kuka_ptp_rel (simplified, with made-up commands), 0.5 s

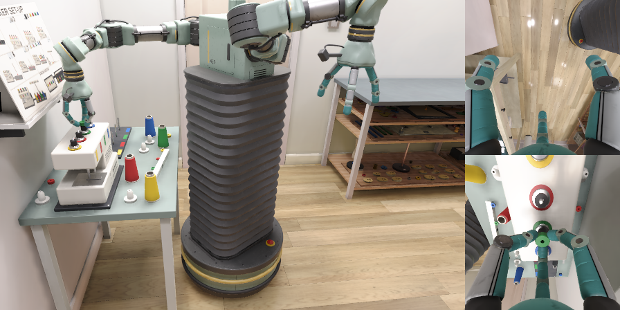R joints 91 22 -94 68 124 -104 146, 609 -144 254, 0 0 -100, 40 -92 0, 19, tips 0 -17 147, 15 9 146, -15 10 146. L joints 106 24 65 110 24 127 85, 164 587 440, 0 0 -100, 0 -100 0, 142, tips 0 82 147, 71 -41 147, -71 -41 147. Torso joints 404. Base. Camera 956 997 698, -61 -65 -46, -74 67 3

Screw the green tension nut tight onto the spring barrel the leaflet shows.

R: PTP_REL {A1 0.09, A2 0.20, A3 -0.14, A4 0.39, A5 -0.21, A6 0.41, A7 1.46}
R: GRIP(3.9)
R: SET_thumb({thumb_x 0.0, thumb_y -3.8, thumb_z 2.0})
R: SET_index({index_x 4.5, index_y 1.8, index_z 2.1})
R: SET_middle({middle_x -4.6, middle_y 1.3, middle_z 2.4})
